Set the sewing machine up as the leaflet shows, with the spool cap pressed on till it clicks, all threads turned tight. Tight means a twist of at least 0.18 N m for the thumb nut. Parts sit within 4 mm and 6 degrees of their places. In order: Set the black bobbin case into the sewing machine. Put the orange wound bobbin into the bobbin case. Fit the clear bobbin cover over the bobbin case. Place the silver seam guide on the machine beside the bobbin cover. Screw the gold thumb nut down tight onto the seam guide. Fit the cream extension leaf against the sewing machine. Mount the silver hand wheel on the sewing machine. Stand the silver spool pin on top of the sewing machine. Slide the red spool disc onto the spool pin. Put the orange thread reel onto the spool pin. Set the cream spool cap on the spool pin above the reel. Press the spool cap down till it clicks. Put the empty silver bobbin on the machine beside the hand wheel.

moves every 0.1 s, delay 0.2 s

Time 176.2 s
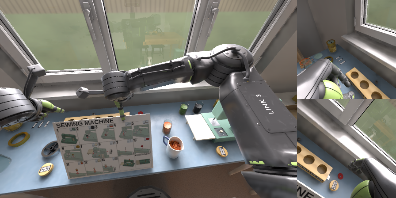C543 R471591332501600501487499599096t515484621i521610622m504610623r487611619l471608600e549532315 L408580319512586549597500476002t515466624i516440625m507457574r490460566l479461559e366558247

R500499499 B493542500
B492547500
B491551500
B490554500
B489556500
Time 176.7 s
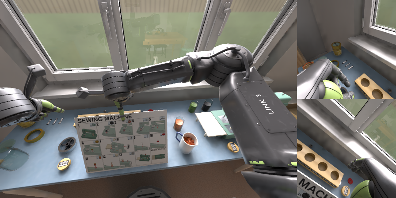C543 R471591332502600501487499599096t515484621i521610622m504610623r487611619l471608600e550532315 L408580319512586549597500476002t515466624i516440625m507457574r490460566l479461559e367559248

B489558500
B490559501
B490559501
B489559500
B489557500
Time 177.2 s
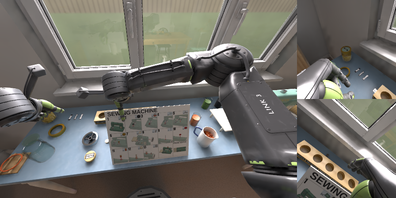C543 R471591333502600501487499599096t515484621i521610622m504610623r487611619l471608600e551532316 L409580320513586549597500476002t515466624i516440625m507457574r490460566l479461559e367559248

B490555500
B491553500
B491549500
B492545500
B493541500
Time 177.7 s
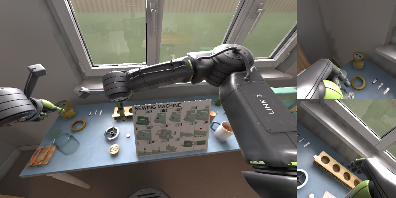C543 R472591333502600501487499599096t515484621i521610622m504610623r487611619l471608600e551532316 L409580320513586549597500475002t515466624i516440625m507457574r490460566l479461559e368559249

B494535500
B495529500
B496524500
B497517500
B498510500
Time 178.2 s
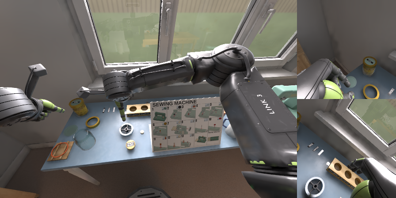C543 R472591333502600501487499599096t515484621i521610622m504610623r487611619l471608600e552532316 L409580320513586549597500475002t515466624i516440625m507457574r490460566l479461559e369559249

hold
hold
hold
hold
hold
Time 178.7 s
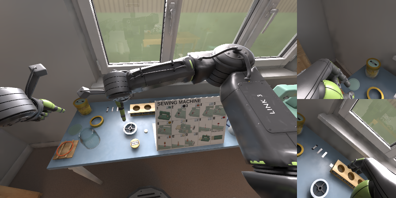C543 R472591333502600501487499599096t515484621i521610622m504610623r487611619l471608600e552532316 L409580320513586549597500475002t515466624i516440625m507457574r490460566l479461559e368559249

R499509501
R500520504
R500532508
R499541510 L503498500
R498548511e492528505
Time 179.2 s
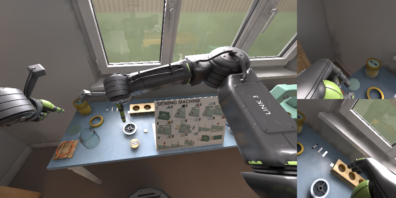C543 R472595334502600501487499599096t515484621i521610622m504610623r487611619l471608600e551535317 L409580320513586549597500476002t515466624i516440625m507457574r490460566l479461559e368559248

R497552512e491529504
R497553513e489530502
R497553512
R498549511
R498540510
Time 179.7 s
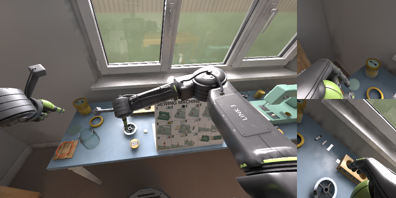C543 R470622340502600501486499599096t515484621i521610622m504610623r487611619l471608600e546550318 L409580320513586549597500476002t515466624i516440625m507457574r490460566l479461559e367559248

R500532508e493519498
R500522505
R500510502
hold
R501498500
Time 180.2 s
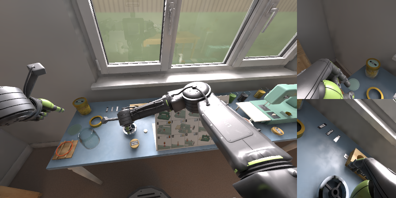C543 R469643346502600501486499599096t515484621i521610622m504610623r487611619l471608600e542563318 L409580320513586549597500476002t515466624i516440625m507457574r490460566l479461559e368558248

hold
R501500499
R501508499
R502517499
R502521499
R502520500
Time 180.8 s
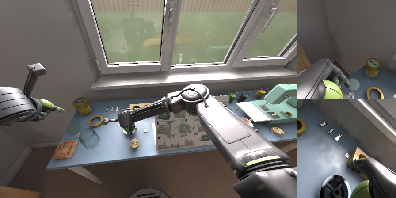C543 R468646346502600501486499599096t515484621i521610622m504610623r487611619l471608600e542565318 L409580320513586549597500476002t515466624i516440625m507457574r490460566l479461559e368558248

R501518500
R501515499e495508497
R501508499
R501502499
hold
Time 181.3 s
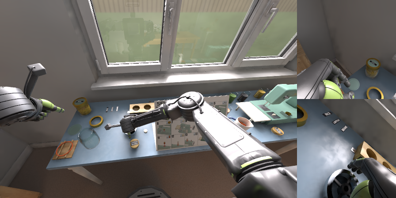C543 R469657346502600501486499599096t515484621i521610622m504610623r487611619l471608600e540572316 L409580320513586549597500475002t515466624i516440625m507457574r490460566l479461559e368559248

hold
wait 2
Rt500510503i500489503m500488502r500488502l501491506
R501499499i500488503
Rt500509503i500491503r500491502l501491505
R501500499i500493501m500493501r500493501l500496502
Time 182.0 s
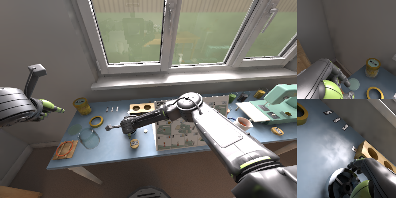C543 R469658346502600501486499599096t515486621i521608623m504608624r488609620l472606601e540573316 L409580320513586549597500476002t515466624i516440625m507457574r490460566l479461559e368559248

Rt500502501l500498501
Rt500495498i500499500m500498500r500494500l500498501
Rt500509501i500494501m500496500r500497500
Rt501526502i500485502m500491500
Rt501544502i499473499m500482499r500493500l500494502
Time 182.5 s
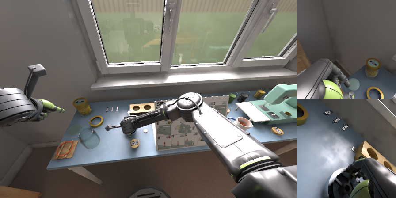C543 R469658346502600502486498599089t515493624i521596625m504598625r488595622l473595607e540573316 L409580320513586549597500476002t515466624i516440625m507457574r490460566l479461559e368559248

Rt501537502i499475499m500484499
Rt501533502i499476499r500494500l500494501
Rt502534501i500475499
Rt502535501r500496500l500499500
hold
